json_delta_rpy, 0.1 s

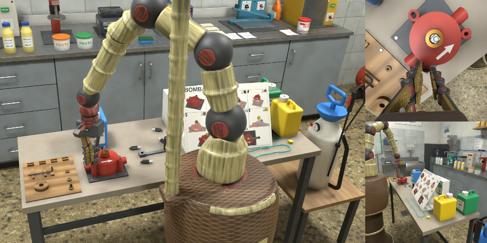R 380 379 85, 0 0 -100, -62 -79 0, 16. Base. Camera -930 528 1012, 81 -32 -50, -33 -94 6

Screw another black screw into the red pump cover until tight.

{"arm": {"position": {"x": 0.1, "y": -1.2, "z": 0.0}, "rotation": {"roll": 0.0, "pitch": 0.0, "yaw": 12.6}}}
